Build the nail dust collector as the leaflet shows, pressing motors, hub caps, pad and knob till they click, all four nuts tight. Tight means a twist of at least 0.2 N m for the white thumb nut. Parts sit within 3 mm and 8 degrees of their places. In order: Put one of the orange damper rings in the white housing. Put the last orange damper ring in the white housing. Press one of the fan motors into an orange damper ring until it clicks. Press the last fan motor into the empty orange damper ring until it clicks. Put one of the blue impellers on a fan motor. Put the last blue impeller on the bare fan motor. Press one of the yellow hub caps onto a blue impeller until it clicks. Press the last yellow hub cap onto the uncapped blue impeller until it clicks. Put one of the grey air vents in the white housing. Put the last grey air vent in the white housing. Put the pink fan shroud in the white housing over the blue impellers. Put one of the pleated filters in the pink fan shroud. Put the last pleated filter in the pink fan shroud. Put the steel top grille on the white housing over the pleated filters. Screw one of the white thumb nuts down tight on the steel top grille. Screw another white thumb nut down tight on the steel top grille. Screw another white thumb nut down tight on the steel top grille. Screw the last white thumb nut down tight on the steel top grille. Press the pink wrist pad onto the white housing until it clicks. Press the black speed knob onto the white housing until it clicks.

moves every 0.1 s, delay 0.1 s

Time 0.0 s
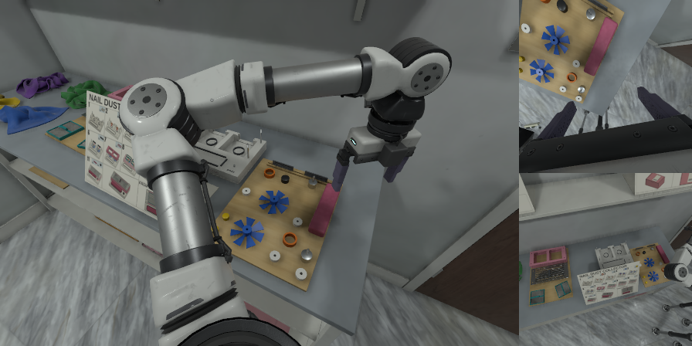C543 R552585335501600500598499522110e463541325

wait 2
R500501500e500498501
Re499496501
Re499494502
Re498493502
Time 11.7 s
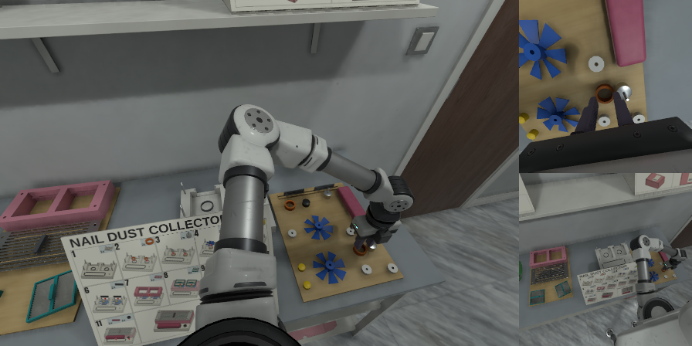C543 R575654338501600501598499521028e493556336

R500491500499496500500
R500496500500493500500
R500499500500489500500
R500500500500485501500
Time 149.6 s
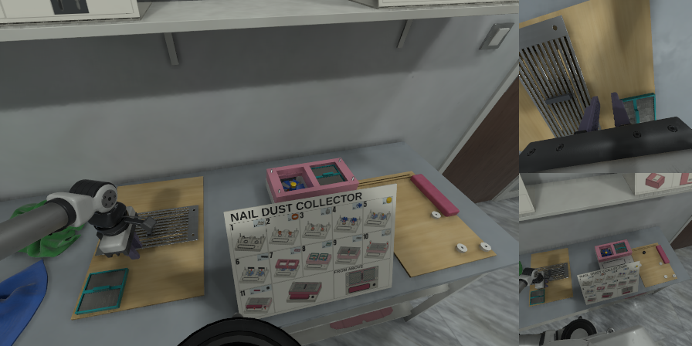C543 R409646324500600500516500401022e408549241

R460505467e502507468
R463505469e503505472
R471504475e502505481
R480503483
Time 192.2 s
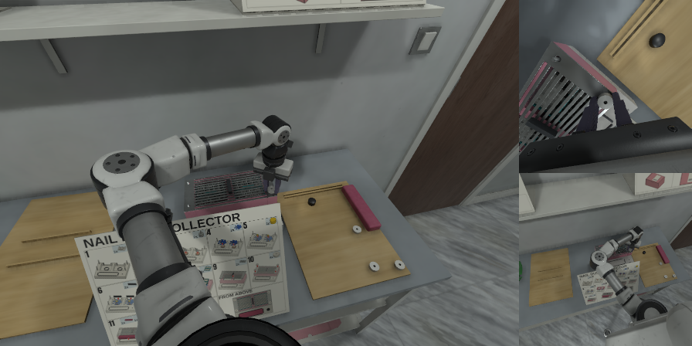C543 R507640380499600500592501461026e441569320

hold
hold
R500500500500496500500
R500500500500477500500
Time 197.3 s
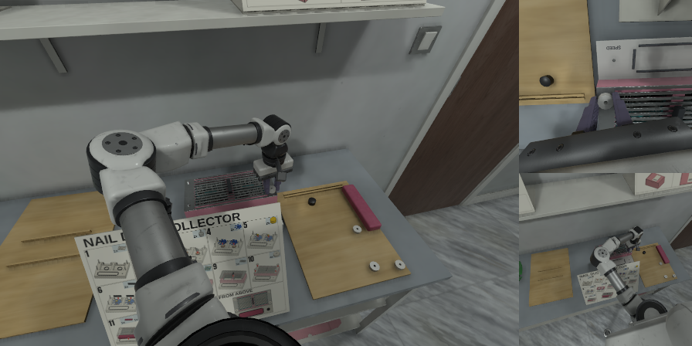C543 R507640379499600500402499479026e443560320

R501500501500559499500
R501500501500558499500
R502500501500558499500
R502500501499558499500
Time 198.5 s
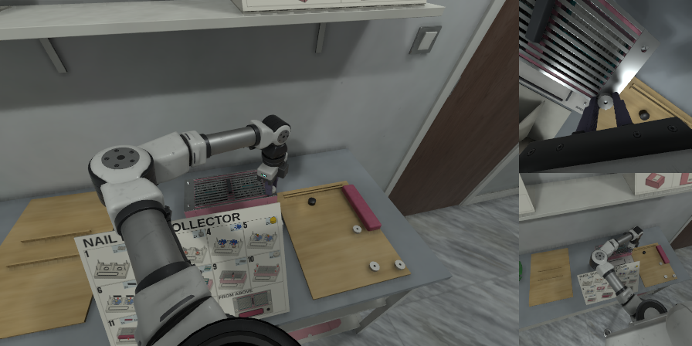C543 R507640380499600500566500575026e441567320

R502500500499558499500
R502500500499559499500
R502500499500556499500
R502500499500545499500
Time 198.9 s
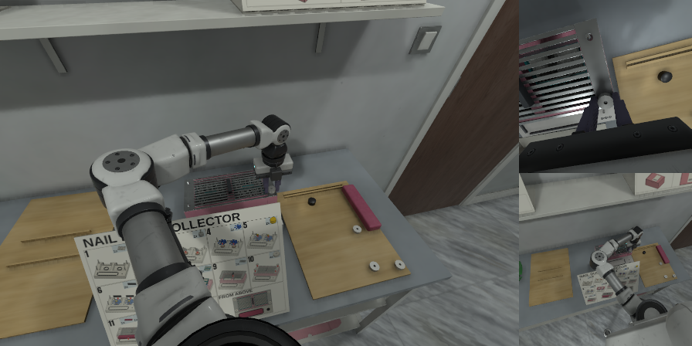C543 R507640380500600500600500501026e441569320

R502500499500531499500
R502500500500519499500
R501500500500510500510
R501500500500504500507
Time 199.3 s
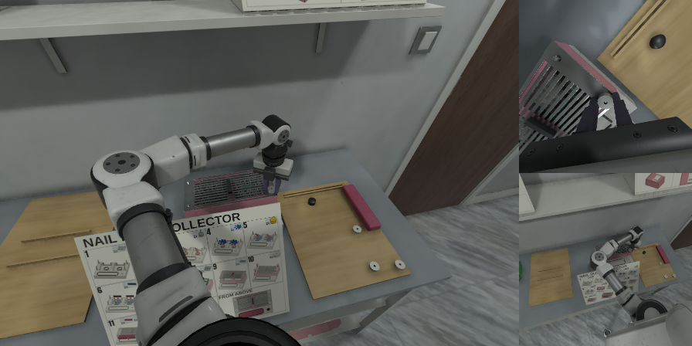C543 R507640380499600500593501463026e441569320

hold
hold
R500500499500496500500
R500500499500477500500
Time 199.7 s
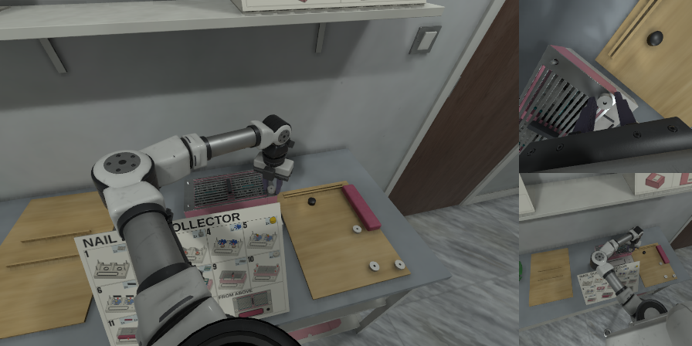C543 R508640380499600500592501460033e441569320

R500500500500456500500
R500500500500445500500
R500500500500442500500
R500500500500442500500
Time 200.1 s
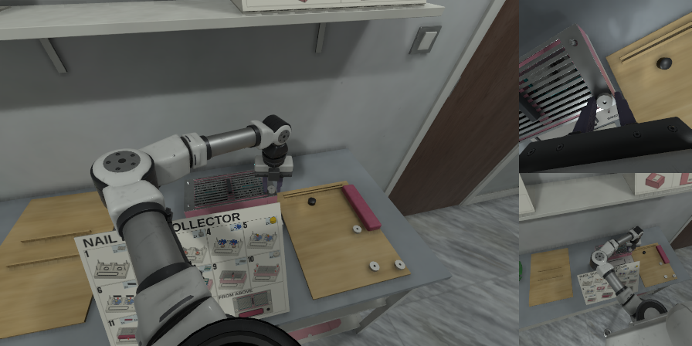C543 R508640380500600500598500521033e441568320

R500500500500442500500
R500500500500442500500
R500500500500442500500
R500500500500442500500
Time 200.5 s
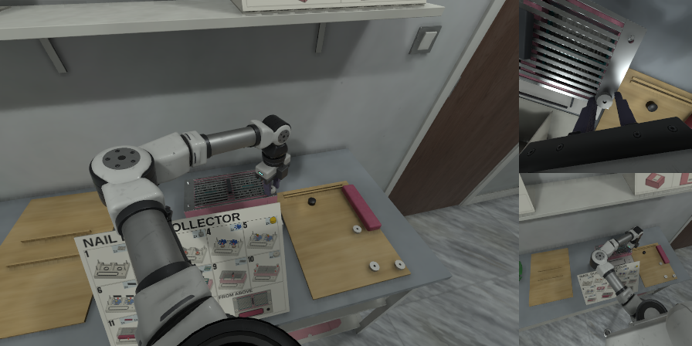C543 R508640380500600500550500586033e441566320

R500500500500442500500
R500500500500442500500e500499500
R500500500500442501500
R500500500500441501500
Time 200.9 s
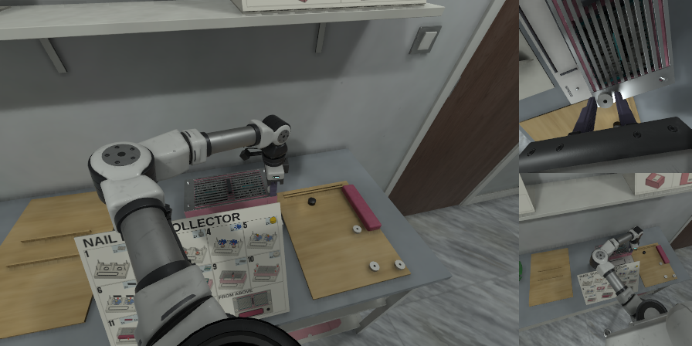C543 R508640380500600500470500595033e442565320

R500500500500441500500
R500500500500442500500
R500500500500442500500
R500500500500442501500
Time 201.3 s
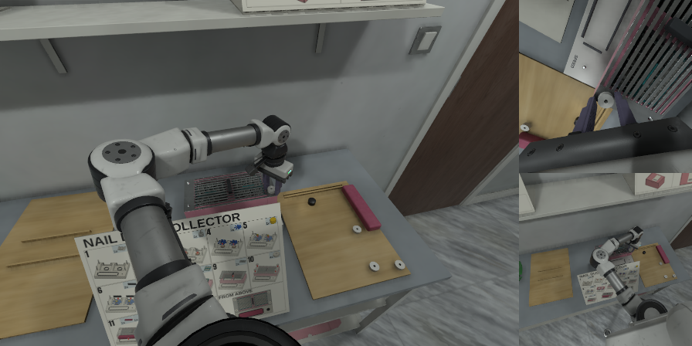C543 R508640380500600500409500541033e442562320

R499500500500442501500
R500500500500442500500
R500500500500442500500
R500500500500442501500
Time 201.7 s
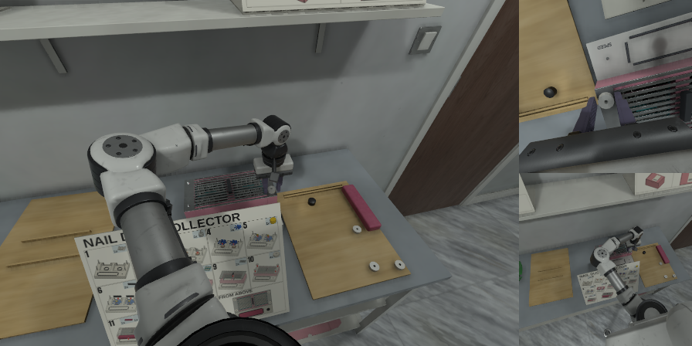C543 R508640380500600500408500460033e443559320

R500499500500445501500
R500500500500459500500
R500500500500475500500
R500500500500489500500
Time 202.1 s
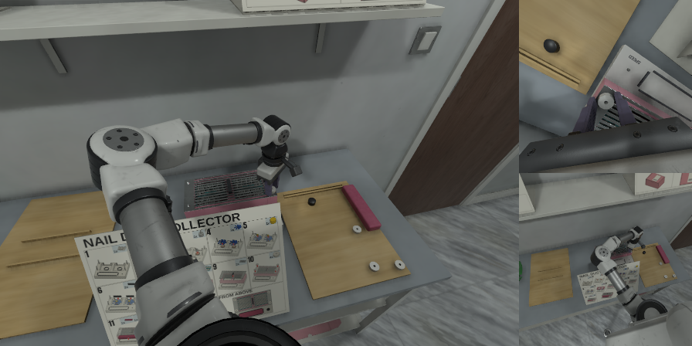C543 R508640380500600500454500411033e444557320

hold
hold
R500500500500500500482
hold
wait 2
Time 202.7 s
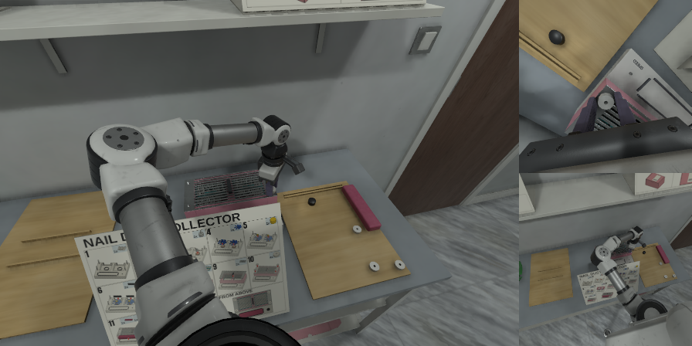C543 R508640380500600500459500409033e444556320

hold
hold
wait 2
R500500501500523500500
R500500501500546500500
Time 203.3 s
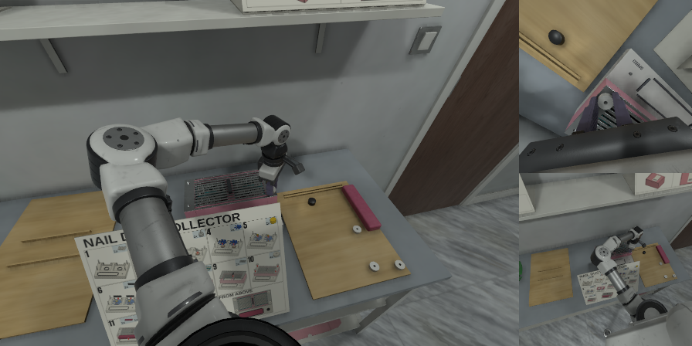C543 R508640379500600500457500410026e444557320

R500500501500558500500
R501500501500559499500
R501500501500559499500
R501500501500558499500
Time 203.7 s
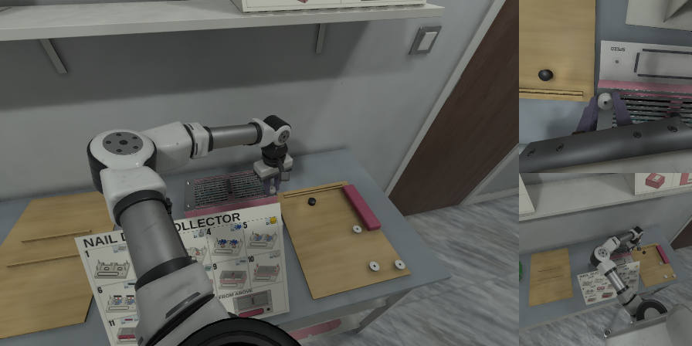C543 R508640379499600499405499469026e443560320

R501500501500558499500
R501500501500559499500
R502500501500559499500
R502500501500559498500
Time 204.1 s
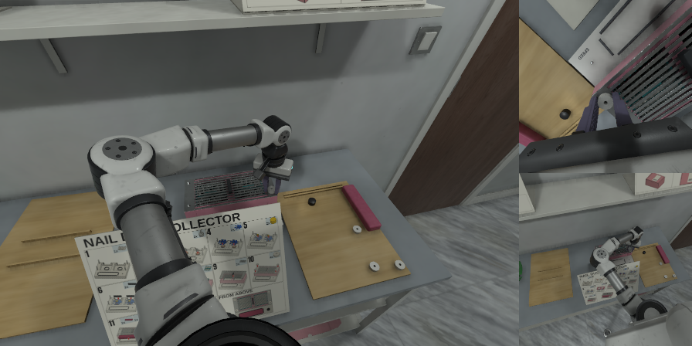C543 R507640379499600500408499540026e443562320

R502500501500559498500
R502500501499559499500
R503500501499559499500
R503500500499559499500
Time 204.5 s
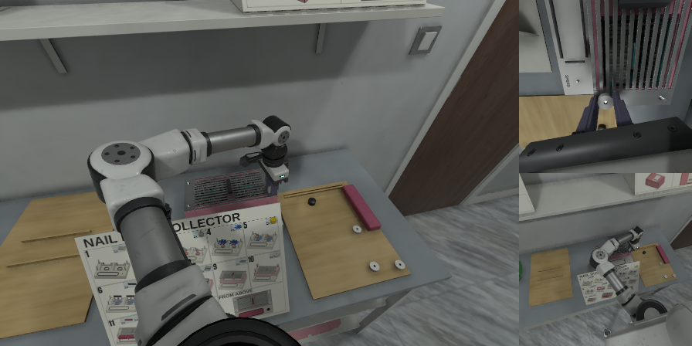C543 R507640379499600500468499595026e442564320

R503500500499559498500
R503500500499559498500
R503500500499559499500
R503500500499557499500
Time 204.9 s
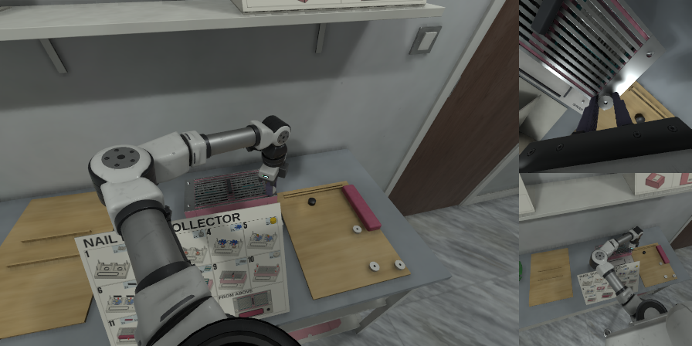C543 R507641380499600501548500588026e441566320

R503500499499544499500
R502500500500530500500
R501500501500517500500
R501500501500511500500
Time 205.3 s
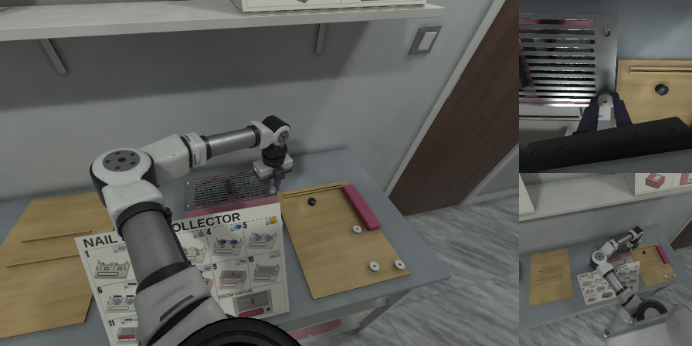C543 R507641379499600500592501540024e441568320

hold
hold
hold
R501500502501506500500
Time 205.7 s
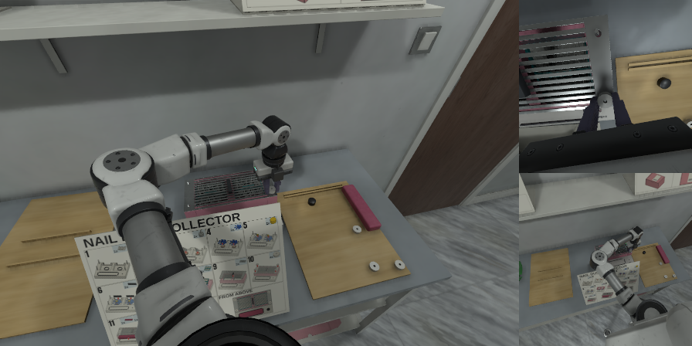C543 R507641379500600499594501534024e441568320

R501500502501510499500
R501500502500510499500
R501500501500509500500
hold
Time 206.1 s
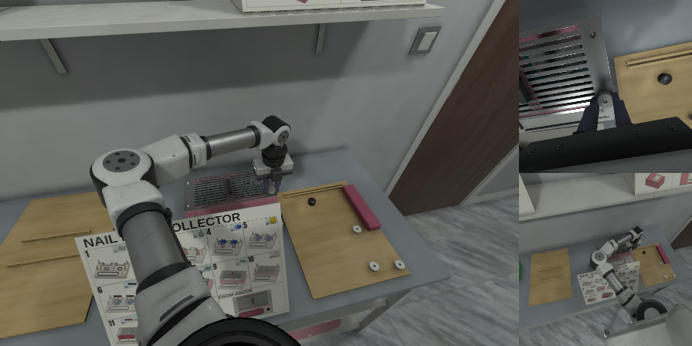C543 R507641379500600499597500525024e441568320

hold
hold
R501500502501506500500
R501500501501510500500
